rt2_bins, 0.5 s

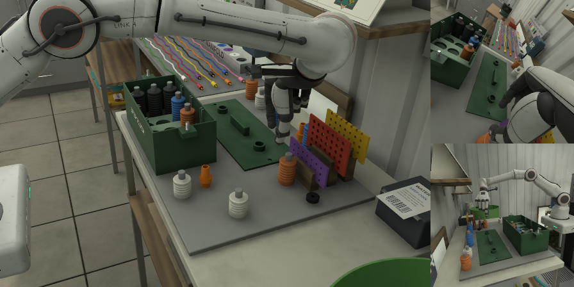R 738 -34 144, 0 7 -100, 20 98 7, 23, tips 22 35 177, 22 98 178, 9 62 105, -14 57 93, -30 56 85. Base. Camera 321 -763 612, 30 80 -52, 94 -35 0

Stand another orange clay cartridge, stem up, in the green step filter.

0 143 105 112 128 127 125 212 128 128 128 128 128 128 128 128 128 128 128 128 128 128 128 128 128 128
